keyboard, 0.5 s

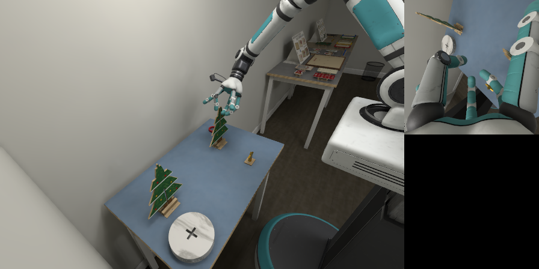R 67 432 738, -44 73 -52, 76 61 22, 37, tips 0 -28 146, 111 -36 131, 15 21 146, -15 21 146, -110 -36 132. Camera 702, -3 61 79, 100 5 0

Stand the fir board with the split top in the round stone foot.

> d15 f16 w48 k11 e13 l10 z2 thumb 0 -1 2 middle 3 4 2 ring -3 4 2
